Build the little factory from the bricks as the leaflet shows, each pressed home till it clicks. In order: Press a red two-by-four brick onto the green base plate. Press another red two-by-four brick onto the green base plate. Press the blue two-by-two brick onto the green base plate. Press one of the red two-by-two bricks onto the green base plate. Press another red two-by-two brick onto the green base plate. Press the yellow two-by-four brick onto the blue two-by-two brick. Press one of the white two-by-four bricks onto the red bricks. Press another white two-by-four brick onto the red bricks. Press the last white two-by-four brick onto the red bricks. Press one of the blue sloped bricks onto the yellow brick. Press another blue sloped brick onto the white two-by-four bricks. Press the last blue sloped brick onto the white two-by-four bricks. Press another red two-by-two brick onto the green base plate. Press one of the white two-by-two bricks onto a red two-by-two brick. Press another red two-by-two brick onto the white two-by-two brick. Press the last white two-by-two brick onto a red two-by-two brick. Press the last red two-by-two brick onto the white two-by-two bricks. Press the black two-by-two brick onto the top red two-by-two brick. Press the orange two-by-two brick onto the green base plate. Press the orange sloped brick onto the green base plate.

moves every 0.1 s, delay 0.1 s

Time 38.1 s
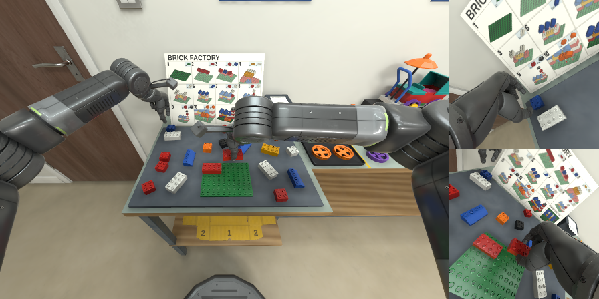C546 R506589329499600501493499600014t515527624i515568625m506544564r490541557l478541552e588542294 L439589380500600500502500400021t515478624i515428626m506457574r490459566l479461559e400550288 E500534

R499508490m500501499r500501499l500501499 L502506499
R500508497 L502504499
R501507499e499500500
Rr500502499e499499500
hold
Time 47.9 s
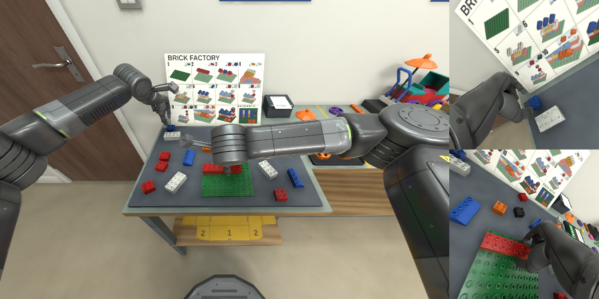C546 R504599326500600500523500597024t514520624i515573625m506543573r490540563l478540557e578545298 L440591381500600500502500400021t515478624i515428626m506457574r490459566l479461559e400551288 E500534

R501492499
R501498499
Rr500501501l500499501
hold
R501499499500498500500t501506500i500495500
R502499499500493500500t501512500i500489500
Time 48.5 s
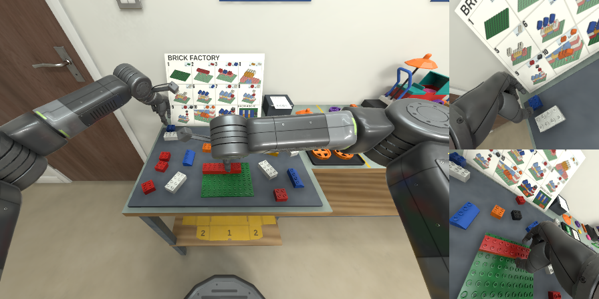C546 R504595326500600500523500597024t514520624i515574625m506543574r490540566l478539560e578543298 L439591381500600500502500400021t515478624i515428626m506457574r490459566l479461559e400551288 E500534

R503499499500489500500t500512500i500489500
R504499498500488500500t500511500i501488500
R504499498500488500500t501506498i501493498r500500499l501500499
R503499498500488500500t500501500i500499500r500499500l501500500
R502500499500490500500t500500499i500499500r500500501
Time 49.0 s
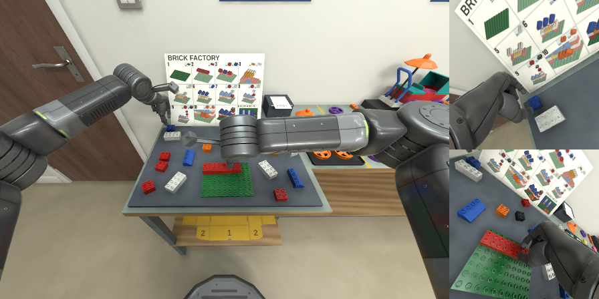C546 R505595325500600500507500600002t515534624i516559625m506543574r490540566l478539560e582543296 L440591381500600500502500400021t515478624i515428626m506457574r490459566l479461559e400551288 E500534

R501503499t501511497i502489497m500500499r500500499l500500499
R501507499t500500501i500499500m500500501r500501500l500501500e501502500
R501509498t500502500i500498499m500500501
R501510498t501510496i501491496m500500498r500500498l500500498
R502514498t502512495i502488495r500500497l500500497
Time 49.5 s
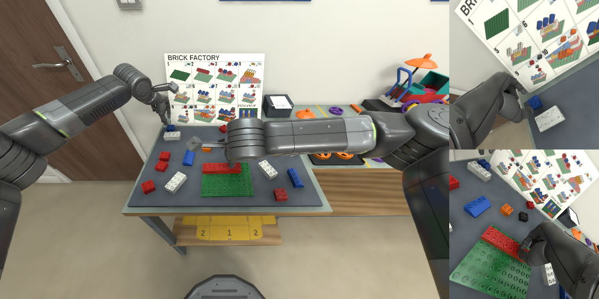C546 R505596325500600500498500600000t515539623i517553623m506543574r490540566l479540559e585544296 L440591381500600500502500400021t515478624i515428626m506457574r490459566l479461559e400551288 E500534

R502517498t502513495i502487495m500500497l501500497
R502518500t503513495i503487494m500500497r500500497l501501498
R503519501t503512496m500500497r500500497l501501498
Rt504511496i502488494m500500497l500500498
Rt504509497i498490495m500500497r500500497l500500498
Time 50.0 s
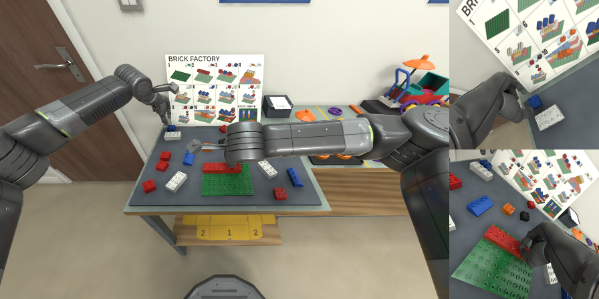C546 R505597326500600501498499600000t513543620i521550622m506543570r490540562l479540555e585545297 L440591382500600500502500400021t515478624i515428626m506457574r490459566l479461559e400552290 E500534

Ri497491496m500500497l500500498
Rm500500497r500501497l500501498
R506517502t506510497i501490496r500500498 L501500501
R506509501t506506500i501495498m500500501r500500501l500500501 L501508502
R506501501t504497502i499504501m500501504r500498503l501499504 L501518502
